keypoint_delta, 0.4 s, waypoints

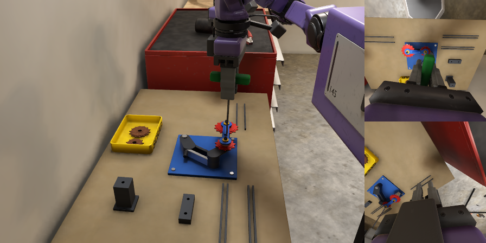R 111 321 947, 0 100 0, 58 0 81, 17. L 91 312 645, 1 100 0, -31 0 -95, 21. Base. Camera 506, -2 51 86, 100 3 0

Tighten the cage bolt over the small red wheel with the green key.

R500500500 L500500501525500526470500475 B500500500
